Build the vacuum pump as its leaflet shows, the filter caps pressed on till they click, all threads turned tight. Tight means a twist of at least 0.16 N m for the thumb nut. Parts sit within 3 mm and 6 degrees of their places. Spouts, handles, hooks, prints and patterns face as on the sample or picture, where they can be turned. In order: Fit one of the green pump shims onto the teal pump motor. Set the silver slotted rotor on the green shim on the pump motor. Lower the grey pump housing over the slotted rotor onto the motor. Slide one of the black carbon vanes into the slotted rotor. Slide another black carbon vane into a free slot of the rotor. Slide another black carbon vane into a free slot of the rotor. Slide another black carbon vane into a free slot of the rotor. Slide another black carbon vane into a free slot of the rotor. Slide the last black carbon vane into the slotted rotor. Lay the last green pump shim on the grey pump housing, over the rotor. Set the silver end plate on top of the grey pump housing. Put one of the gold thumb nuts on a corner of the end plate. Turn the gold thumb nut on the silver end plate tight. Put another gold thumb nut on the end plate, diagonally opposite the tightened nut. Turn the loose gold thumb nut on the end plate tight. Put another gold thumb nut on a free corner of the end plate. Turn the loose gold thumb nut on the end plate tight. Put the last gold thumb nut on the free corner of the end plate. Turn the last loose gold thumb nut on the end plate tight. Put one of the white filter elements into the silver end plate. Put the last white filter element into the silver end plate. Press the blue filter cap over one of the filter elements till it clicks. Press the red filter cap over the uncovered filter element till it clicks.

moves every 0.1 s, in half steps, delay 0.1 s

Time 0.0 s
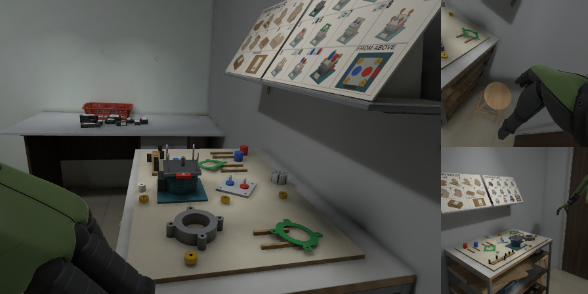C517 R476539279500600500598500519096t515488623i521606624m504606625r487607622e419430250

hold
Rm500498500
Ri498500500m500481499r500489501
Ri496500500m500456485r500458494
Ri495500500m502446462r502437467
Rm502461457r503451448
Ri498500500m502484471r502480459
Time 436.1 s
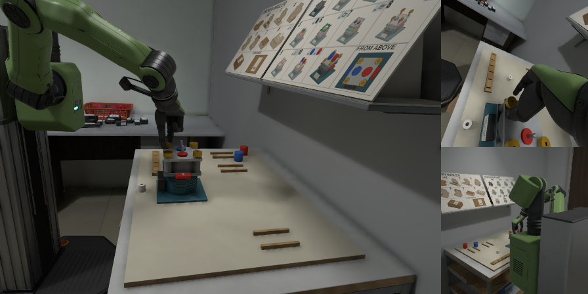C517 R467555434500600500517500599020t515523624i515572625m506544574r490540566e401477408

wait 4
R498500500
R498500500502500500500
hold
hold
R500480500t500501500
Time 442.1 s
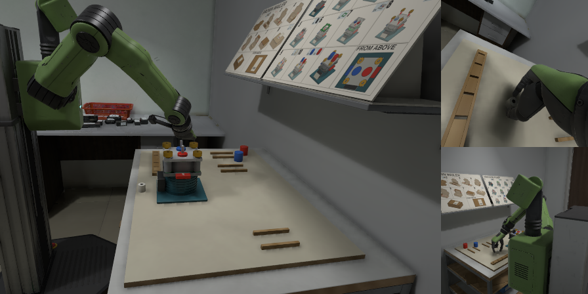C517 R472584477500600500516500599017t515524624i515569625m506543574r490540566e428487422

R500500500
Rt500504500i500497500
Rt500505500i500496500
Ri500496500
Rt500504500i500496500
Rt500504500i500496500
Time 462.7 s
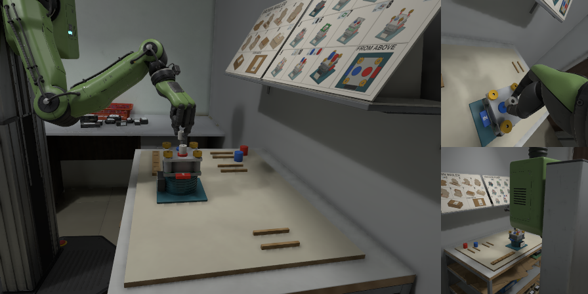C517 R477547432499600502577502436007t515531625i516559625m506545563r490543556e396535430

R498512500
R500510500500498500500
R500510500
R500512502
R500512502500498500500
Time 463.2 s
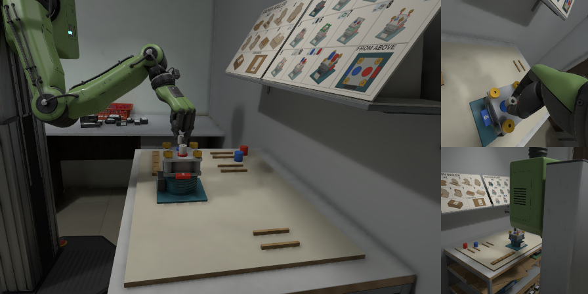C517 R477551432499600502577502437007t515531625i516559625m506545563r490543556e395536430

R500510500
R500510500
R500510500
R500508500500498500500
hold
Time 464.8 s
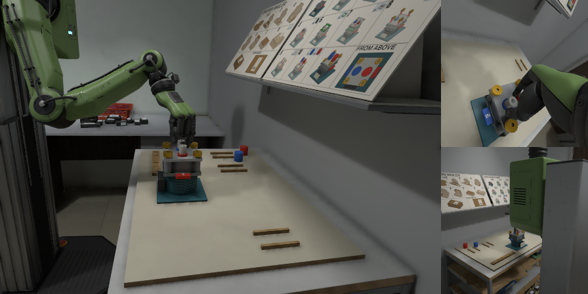C517 R477553432499600501578502438019t515523625i515570626m506544570r490541563e393536430

Rm500500502r500499504
Rm500500502
Rm500500502
Rm500500502
Rm500500502
Rm500500502
hold
R500490502500500502500t500495500i500506500
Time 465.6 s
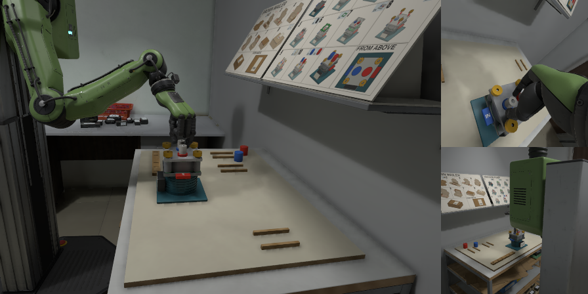C517 R477553432498600501578502438019t515523625i515570626m507543574r490541566e393536430

R500472502498500504500t500492500i500508500
R511468511497492506500
R531482528499480510500
R549500546501474510500
R562512557504472504500
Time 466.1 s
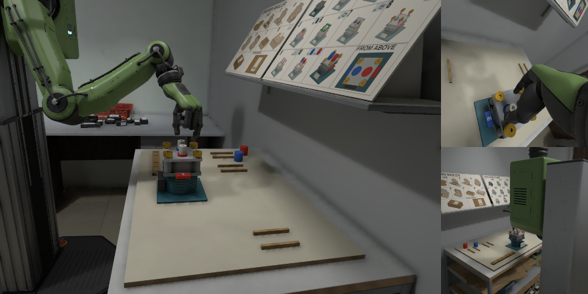C517 R483549438492600500585507448030t515516625i515578626m507543574r490541566e403534436

R565520566506470499500
R563524570506472497500
R561524569507474495500
R558526573505474494500
R556528577505474494500
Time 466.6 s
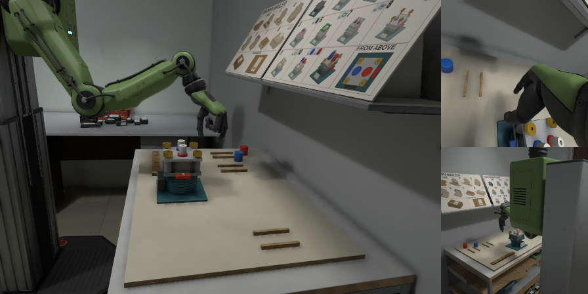C517 R500555456493600504596508473030t515515625i515578626m507543574r490541566e412532452

R553530579505474494500
R550530578503474494500
R545532580500474496500
R545534580500472498500
R545534582498472498500
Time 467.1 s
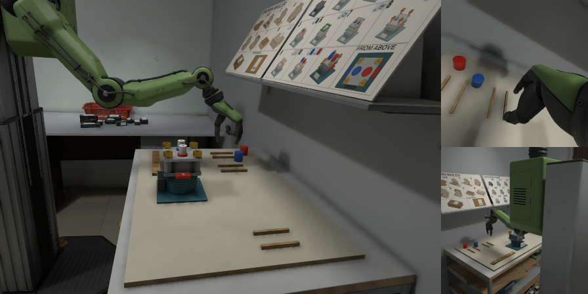C517 R514564477495600504600505498030t515515625i515578626m507543574r490541566e421525465

R541532581496472496500
R538528577497474494500
R533522568499478494500
R522514553499484494500
R512508534501490494500
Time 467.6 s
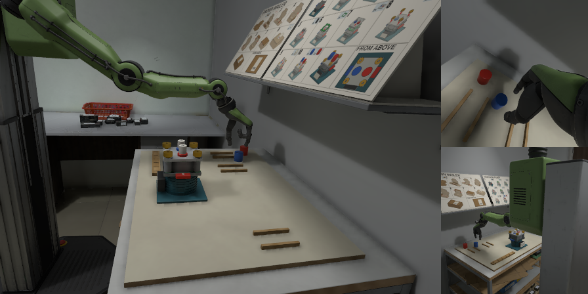C517 R524570497498600500598502521030t515515625i515578626m507543574r490541566e430513475

R504504515
hold
hold
R500498500500500500500
R500502500
R500512500e502512500
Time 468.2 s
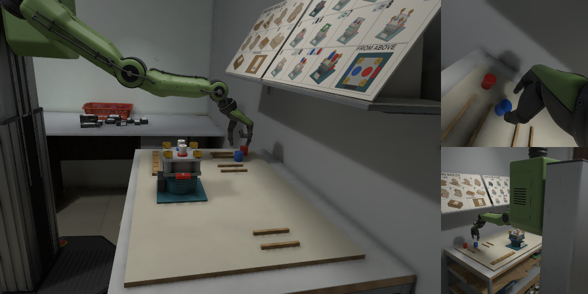C517 R525571498500600500598500522030t515515625i515578626m507543574r490541566e431511476

R500524500e500524500
R500524500e500526500
R502512500e500514500
hold
hold
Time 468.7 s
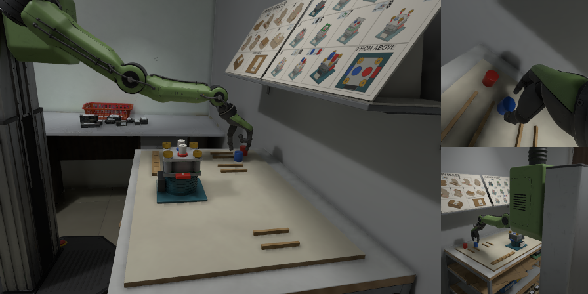C517 R525575498500600500598500522030t515515625i515578626m507543574r490541566e431516476

hold
hold
R500522500
R500540500
R498530500
hold
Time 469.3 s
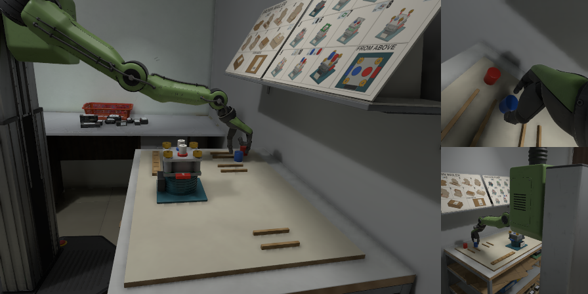C517 R525581498500600500598500522030t515515625i515578626m507543574r490541566e432513476

hold
hold
Rt500506500i500494500
Rt500507500i500493500
Rt500506500i500492500
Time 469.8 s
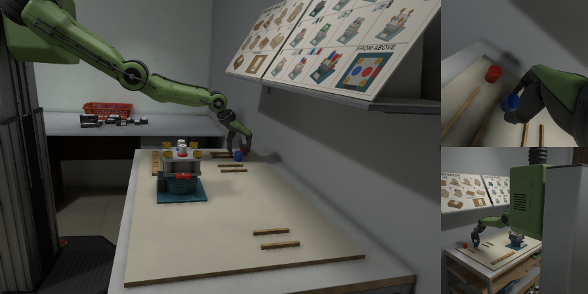C517 R525581498500600500598500522026t515518625i515574626m507543574r490541566e432514476

R500500500t500505500i500492500
Rt500505500i500492500
Rt500503499i501494499
Rt501510498i502489497m500500498r500500498
Rt502517495i503484494m500500497r500500497
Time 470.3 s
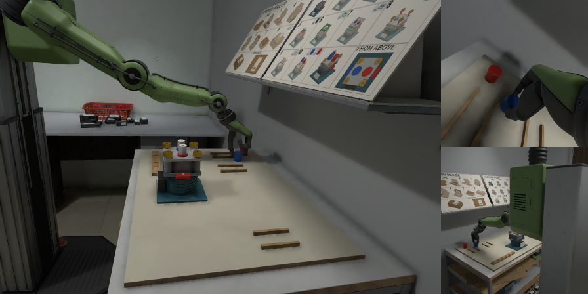C517 R525581498500600500598500522019t515522625i515567626m507543574r490541566e432513476

Rt501520495i502483494m500500497r500500497
Rt501520495i502482495m500500497r500500497
Rm500500497r500500497
Rm500500497r500500497
hold
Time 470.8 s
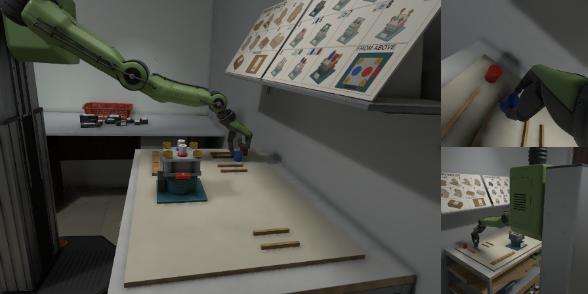C517 R525581498500600500598500522017t515523624i515567626m507544569r490541561e432514476

R500496500m500500497r500501497
R500482500
R498466498502504500500m500500497r500501498
R494452485506512503500
R487444468509520505500m500501498r500501499
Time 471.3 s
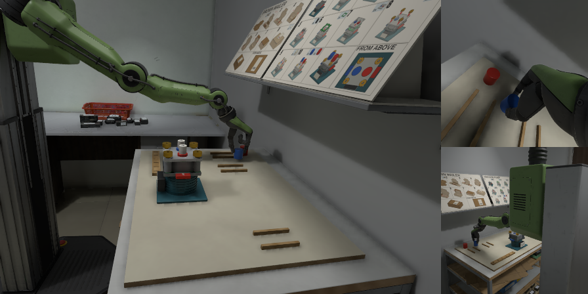C517 R524575498500600501598500520017t515523624i515567626m507544565r490542557e430518475

R480446447509526505500
R474454429507530507500
R471462418503528508500
R470464414501526508500
R467466416499526508500
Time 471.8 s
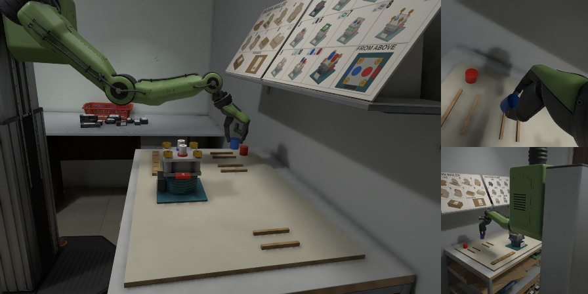C517 R518562481495600508600505495017t515523624i515567626m507545563r490543556e424527466

R465466418497524508500
R461464419495522507500
R457462421495522507500
R452462424495524507500
R450462428493524505500
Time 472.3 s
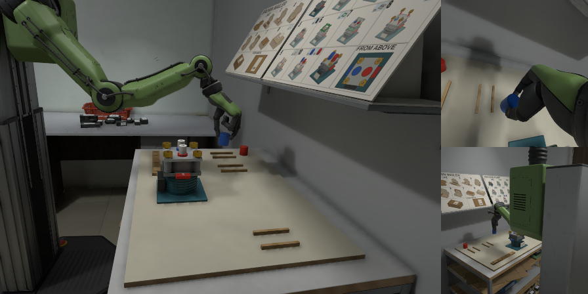C517 R506552459491599507595511472017t515523624i515567626m507545563r490543556e419530453

R443462431493522505500
R439462435494524503500
R435464438494526501500
R430470442492526499500
R427478449493524493500
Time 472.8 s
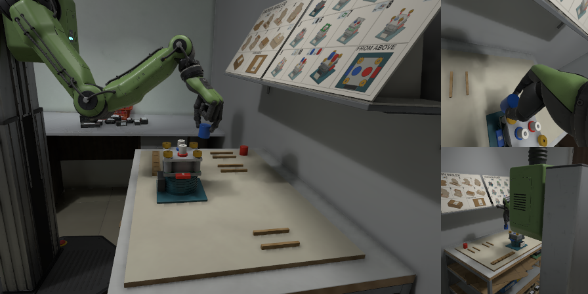C517 R490542441490599503586510450017t515523624i515567626m507545563r490543556e412533439

R430490458493524487500
R451506470495518487500
R476518485499510492500
R492514497
R500506500
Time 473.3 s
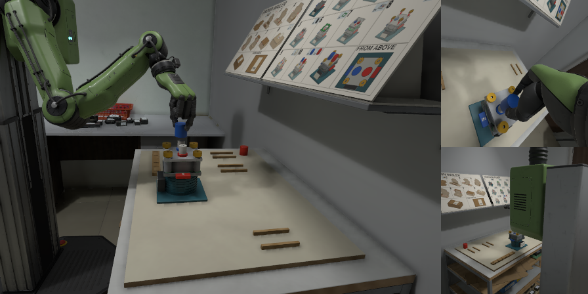C517 R477543433500600501577500436017t515523624i515567626m507545563r490543556e400537430

hold
hold
hold
hold
R502502500
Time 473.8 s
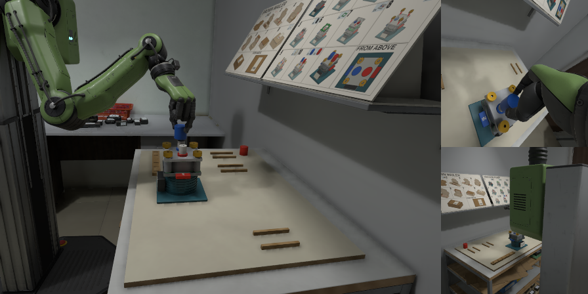C517 R477543433500600500577501436017t515523624i515567626m507545563r490543556e400537430

R504506498
R502508498500500498500
R500508500
R500508500
R500510500
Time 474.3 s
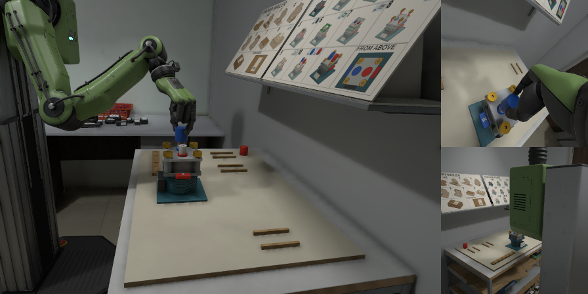C517 R477545432500600500577500436017t515523624i515567626m507545563r490543556e399538429

R500512500500498500500
R500512502
R500512502
R500512500
R500510500500498500500
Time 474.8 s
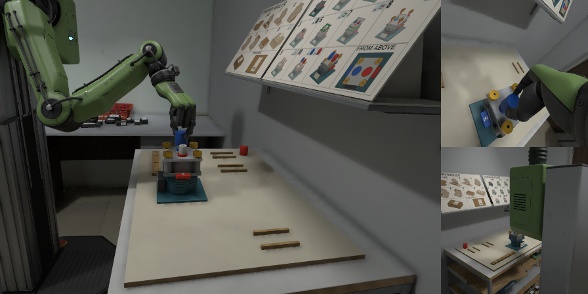C517 R477548432500600501578500437017t515523624i515567626m507545563r490543556e397539429

R500510500
R500512500
R500512500
R500510502500498500500
hold
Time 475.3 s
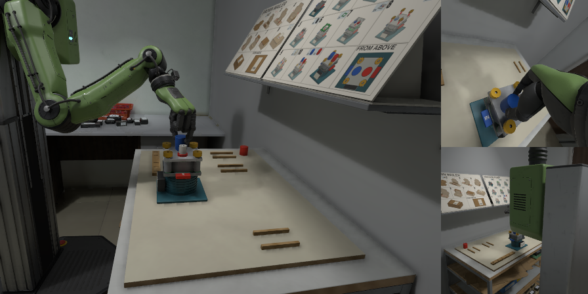C517 R478551432500600501578500438017t515523624i515567626m507545563r490543556e396540430

R500502500
hold
Rt500518495i503481494
Rt500523494i504477492
R500504500t502535487i506466485
R500506500t504541483i508460480
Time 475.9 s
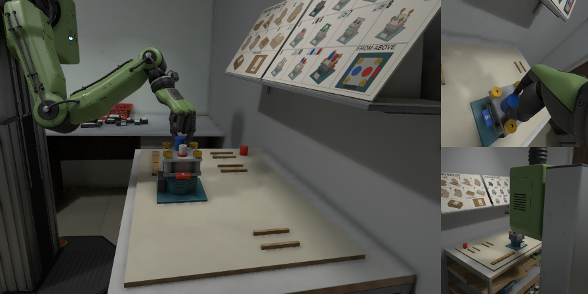C517 R478551432500600500579500438017t514524624i515566626m507545563r490543556e396540430

R500512500t505542482i507460479
R500516500500498500500
R500522498
R500526498
R500530498
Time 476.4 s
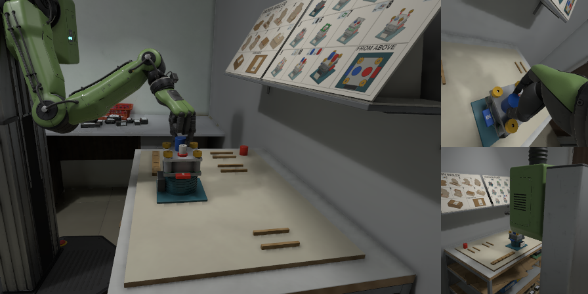C517 R477552433502600500579499439016t513525624i516566625m507545563r490543556e395540430

R500532496
R502532496
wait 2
R500530496
R500522496
R502514496
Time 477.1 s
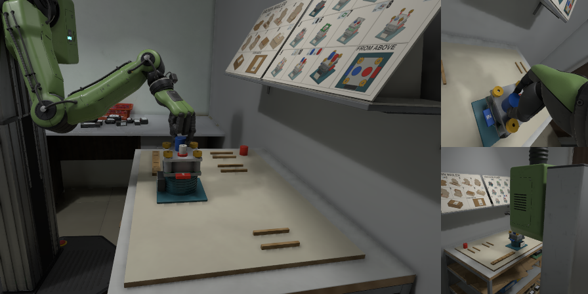C517 R477552433502600501579499439015t513526624i515568625m507545563r490543556e395540430

R502506496
R502500496500502502500
R502500496
hold
hold
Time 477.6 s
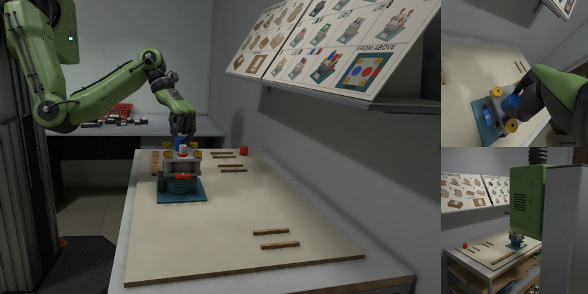C517 R477552433500600500579500438016t513525624i516567625m507545563r490543556e395540430

R500500500
hold
hold
hold
R500500500
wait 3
Rt504530490i504469488
Rt501509498i501491498
Rt500499500i499501500
Rt499498500i499502500
Rt499498500i500503500
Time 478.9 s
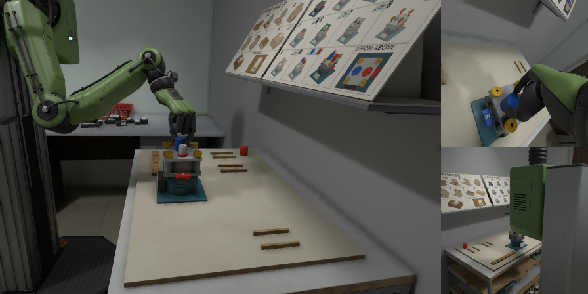C517 R477552433501600500579500438019t514523624i516569626m507545563r490543556e395540429

Rt499496500i500504500m500500501
Rt500495500i499506500m500499505r500498505
Rt501497500i499502500m500498507r500498506
Rt501500500m499499507r500498506
Rm499500505r500500505
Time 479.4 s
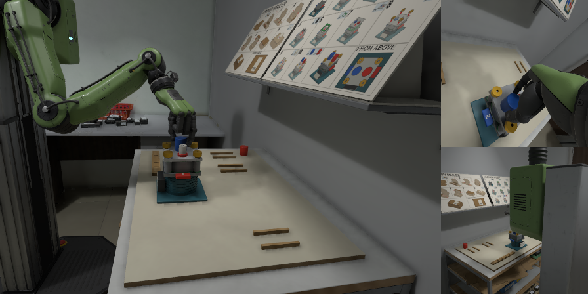C517 R477552433500600501579500438025t514518624i515574626m507543570r490540562e395540430

Rm500501504
Rr500500502
hold
R502494500t501497500i500504500
R506472501498500502500
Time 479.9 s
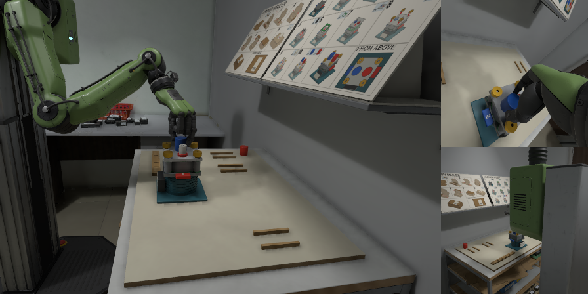C517 R477551433500600501579500438026t515519624i515575626m507544574r490540566e395540430

R518454500498498502500t500497500
R552462502498492500500
R584484506500486498500
R594518507501484494500
R586542504501484492500
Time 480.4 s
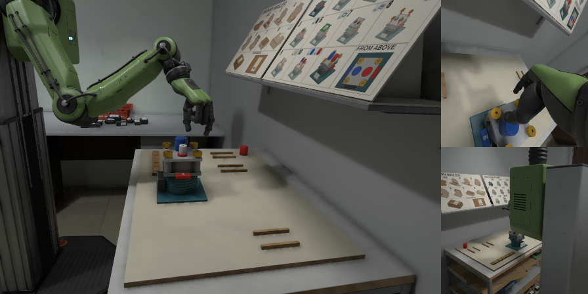C517 R493546433501600500584499446030t515516624i515578626m507544574r490540566e408534435

R564546501501488492500
R542534499499492492500
R520518500
R506506501500498496500
hold
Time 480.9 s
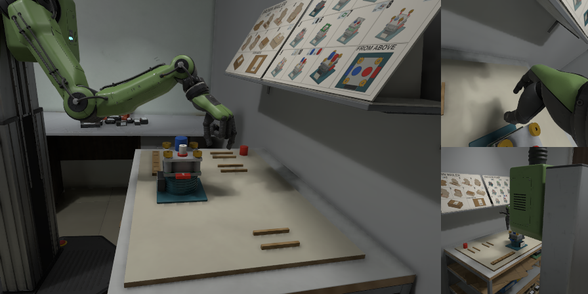C517 R504553433506600500587495452030t515516624i515578626m507544574r490540566e411534438

hold
B500500501
B500500509
B500500523
R500500502 B500500538
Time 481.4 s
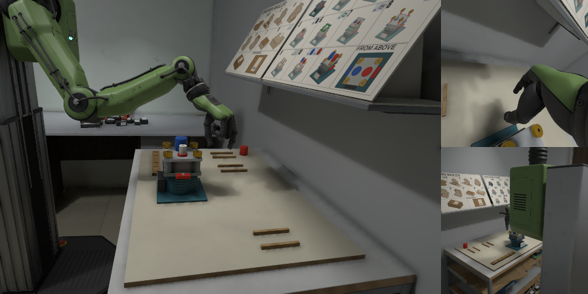C517 R506553438507600501589494454030t515516624i515578626m507544574r490540566e412534440

R502500504 B500500551
B500500560
R500498502 B500500567
B500500570
R500500502 B500500571
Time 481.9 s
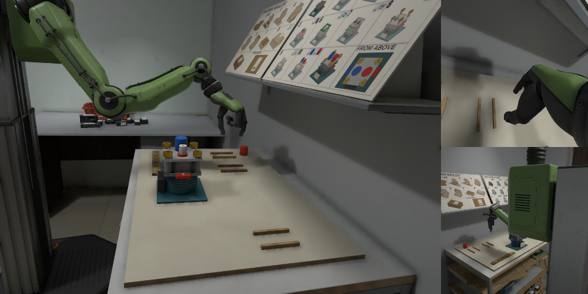C517 R516553479506600502597495476030t515516624i515578626m507544574r490540566e425534459

B500500568
B500500562
B500500552
R498498498 B500500540
B500500527
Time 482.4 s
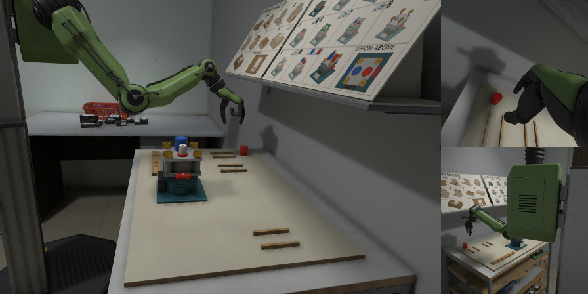C517 R517553518506600503600495498030t515516624i515578626m507544574r490540566e432534478

R500500498 B500500513
R500502496
hold
hold
hold
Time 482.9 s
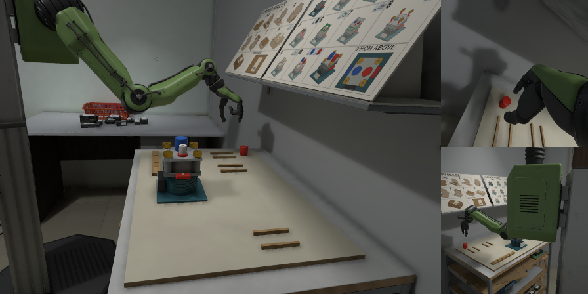C517 R516553522506600503600494500030t515516624i515578626m507544574r490540566e433534480

hold
R514516500498500502500
R529534495498500504500
R539548494498500504500
R545558493497500506500
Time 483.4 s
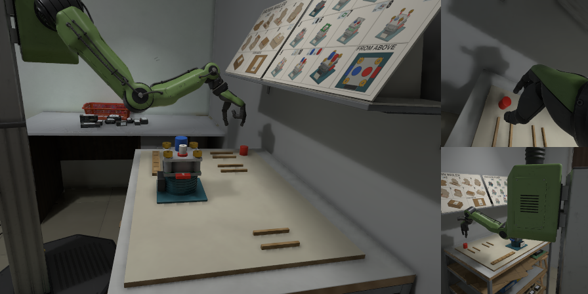C517 R523562521503600502600497500030t515516624i515578626m507544574r490540566e435532482

R546564489498500504500
R540564486498500502500
R530550487498498502500
R521532490
R511516493
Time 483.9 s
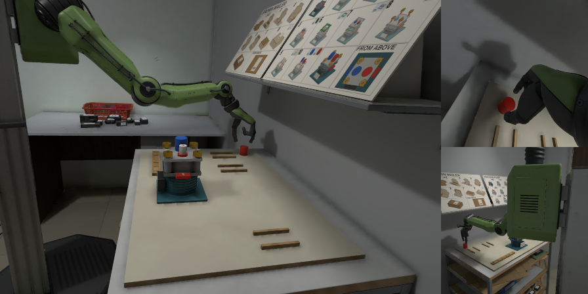C517 R531575518500600500600500501030t515516624i515578626m507544574r490540566e440527486

hold
hold
hold
R498520500
R498538500500498502500
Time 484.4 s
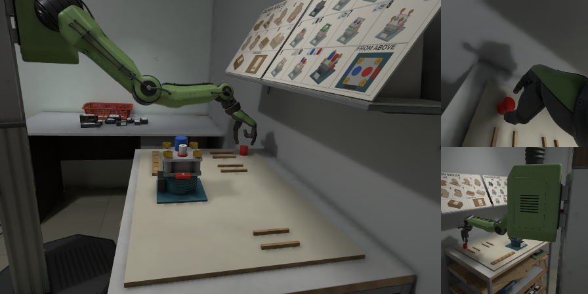C517 R531577518500600500600500501030t515516624i515578626m507544574r490540566e440527486

R498530500
hold
hold
hold
Rt500506500i500494500
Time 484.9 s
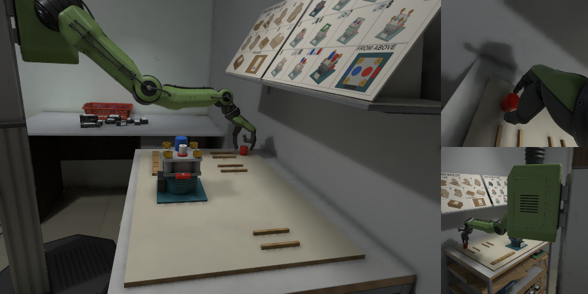C517 R531581518499600500600501502030t515516624i515578626m507544574r490540566e440527487

hold
Rt500505500i500494500
R500500500t500504500i500494500
Rt500504500i500494500
Rt500504500i500493500
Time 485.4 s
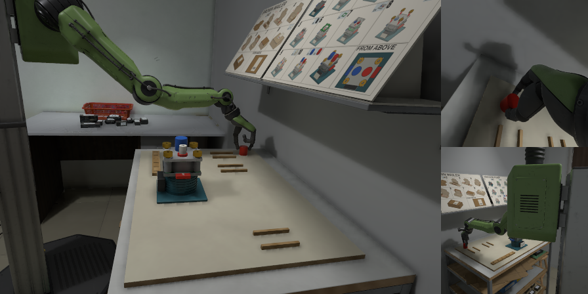C517 R531581518499600500600501502019t515522625i515569626m507544574r490540566e440527487

Rt500503499i500495498
Rt501510498i501489497m500500498r500500498
Rt501517496i502484495m500500497r500500497
Rt501518495i502484495m500500497r500500497
Rt501519495i502483495m500500497r500500497
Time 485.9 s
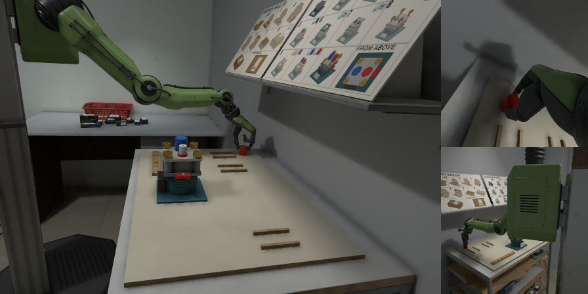C517 R531581518499600500600501502017t515524624i515567625m507544571r490540562e440527487

Ri503483495m500500497r500500497
Rt501518496m500500497r500500497
Rm500500497r500501497
hold
R500490500500500498500m500500497r500501498
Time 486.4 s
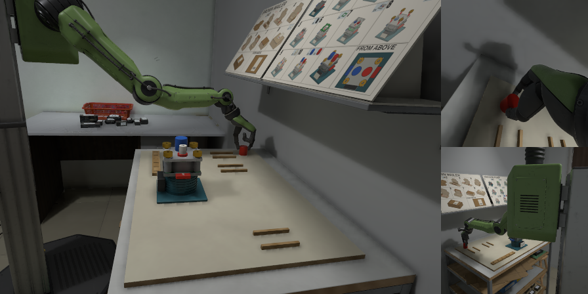C517 R531580518500600500600500502017t515524624i516567625m507544567r490541558e440527487

R498472500
R496452500498500496500m500500497r500501498
R494434501499498490500
R494428503500494486500
R495430507500492482500
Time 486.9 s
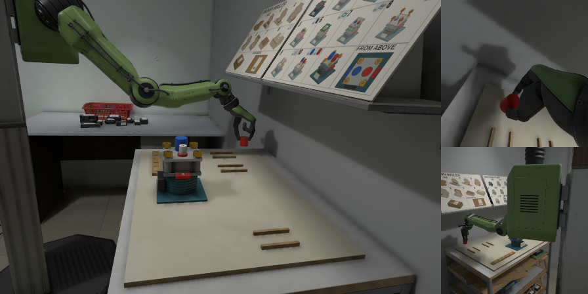C517 R530565518509600500600491505017t515524624i516567625m507544563r490542556e437529483

R499444510502492482500
R497470508504494486500
R497488506503498490500
hold
hold
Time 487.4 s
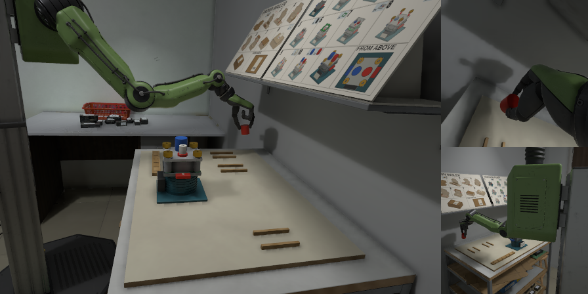C517 R530559520518598502598482508017t515524624i516567625m507544563r490542556e435532479

R500500502500500500500
hold
R500500500t503518495m500501499r500501500
hold
B500500493
B500500481
B500500467
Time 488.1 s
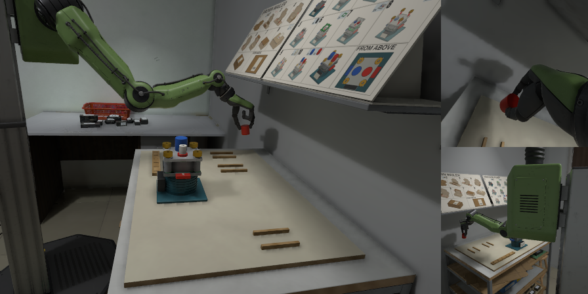C517 R531559515518598502598482505017t516524624i516567625m507545562r490543556e435532477

R500500496 B500500455
B500500445
B500500437
R498500500 B500500431
B500500427
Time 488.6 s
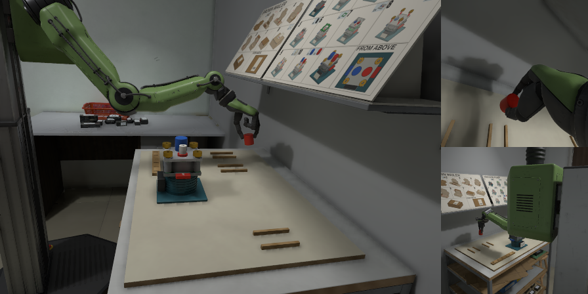C517 R529559473518598498597482484017t516524624i516567625m507545562r490543556e427532457

B500500426
B500500427
R500498500t501517496 B500500431
B500500437
B500500446
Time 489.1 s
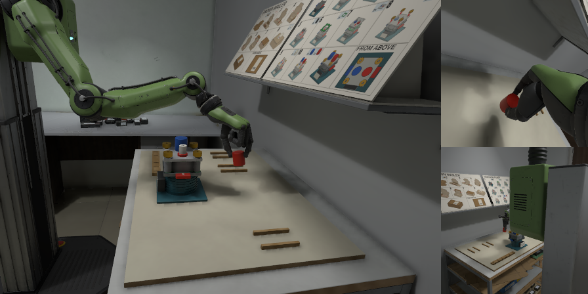C517 R513559419517598493588482457017t516524624i516567625m507545562r490543556e412532435

B500500456
R500500502 B500500469
B500500481
R502498502
R502498502
